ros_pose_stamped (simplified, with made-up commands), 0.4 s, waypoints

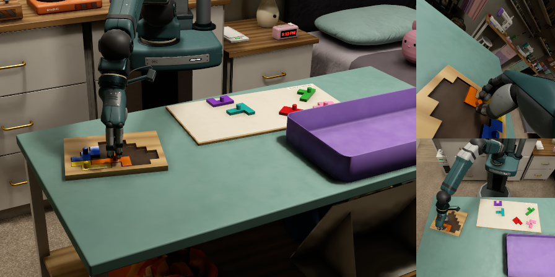R 768 -194 41, -3 -7 -100, 98 -18 -1, 17, tips 15 31 124, 24 63 125, 7 64 125. Camera 2045 -248 712, -87 18 -45, 20 98 1
pose: {position: {x: 0.7684, y: -0.1936, z: 0.0411}, orientation: {x: 0.769, y: 0.638, z: -0.032, w: 0.017}}
gripper: {position: 0.0171}
thumb: {thumb_x: 0.0148, thumb_y: 0.0313, thumb_z: 0.1244}
index: {index_x: 0.0239, index_y: 0.0631, index_z: 0.1252}
middle: {middle_x: 0.0070, middle_y: 0.0635, middle_z: 0.1252}

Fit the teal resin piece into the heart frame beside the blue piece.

pose: {position: {x: 0.7372, y: -0.1453, z: 0.0687}, orientation: {x: 0.755, y: 0.649, z: 0.027, w: 0.092}}
gripper: {position: 0.0202}
thumb: {thumb_x: 0.0149, thumb_y: 0.0301, thumb_z: 0.1246}
index: {index_x: 0.0239, index_y: 0.0645, index_z: 0.1250}
middle: {middle_x: 0.0060, middle_y: 0.0645, middle_z: 0.1252}
